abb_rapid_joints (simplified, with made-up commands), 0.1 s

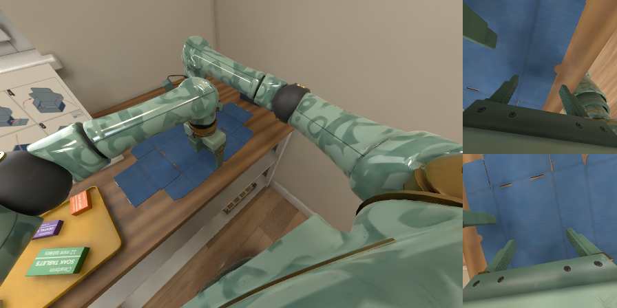R joints 85 20 -58 63 121 -121 -29, 623 -128 864, -10 28 -95, 95 32 0, 101. L joints 95 -9 -87 75 116 -114 52, 473 -115 847, 3 2 -100, -93 -36 -3, 82. Torso joints 218. Base. Camera 186 -36 1242, 52 -30 -80, -49 -87 0
T_ROB_R: MoveAbsJ [84.8,20.3,-58.2,63.3,120.5,-120.9,-29.4], v10, fine, tool0;
T_ROB_R: g_MoveTo 101.0;
T_ROB_L: MoveAbsJ [94.7,-9.2,-86.6,74.6,116.1,-114.0,52.1], v10, fine, tool0;
T_ROB_L: g_MoveTo 82.0;
Set_torso [217.8];
Set_base [0.0,0.0,0.0];

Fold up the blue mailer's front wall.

T_ROB_R: MoveAbsJ [85.7,11.2,-57.6,50.4,113.4,-116.5,-36.1], v600, fine, tool0;
T_ROB_L: MoveAbsJ [92.3,-9.1,-87.5,74.3,113.1,-112.2,50.8], v150, fine, tool0;
Set_base [0.1,0.3,0.0];
